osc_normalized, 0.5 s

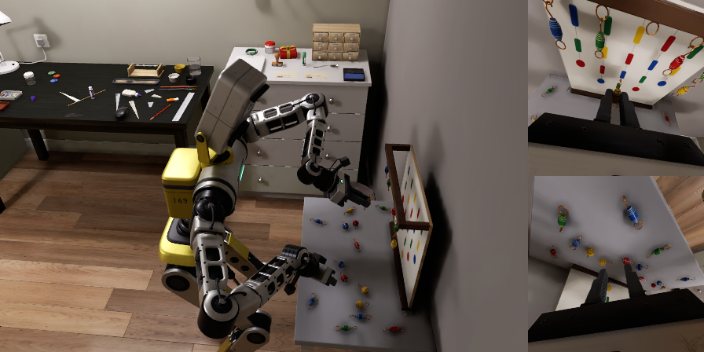R 394 -201 103, 47 35 -81, -79 58 -21, 30. L 504 2 250, 87 0 -49, 0 -100 2, 14. Base. Camera 333 -1134 1205, -10 79 -61, 99 11 -3

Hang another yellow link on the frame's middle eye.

[-0.213, -0.076, -0.205, -0.090, 0.314, 0.439, 0.45, 0.196, -0.129, 0.292, 0.014, -0.413, 0.002, 0.83, 0.000, 0.000, 0.000]
